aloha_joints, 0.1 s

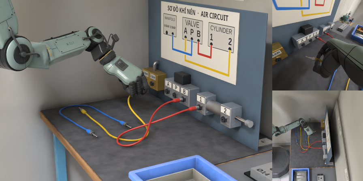R joints -27 9 85 -36 -76 107, 625 143 84, 37 22 -90, 38 -92 -7, 0, tips 23 42 129, 25 68 131, 8 54 76, -14 52 68. Torso joints 839. Base. Camera -61 -1203 556, 43 85 -29, 89 -46 -2
[-0.465, 0.158, 1.483, -0.634, -1.322, 1.864, 0.00, 0.023, 0.042, 0.129, 0.025, 0.068, 0.131, 0.008, 0.054, 0.076, -0.014, 0.052, 0.068, 0.839, 0.000, 0.000, 0.000]

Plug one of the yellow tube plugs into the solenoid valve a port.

[-0.459, 0.222, 1.413, -0.657, -1.417, 1.972, 0.00, 0.024, 0.051, 0.125, 0.026, 0.059, 0.126, 0.008, 0.054, 0.076, -0.014, 0.052, 0.068, 0.839, 0.000, 0.000, 0.000]
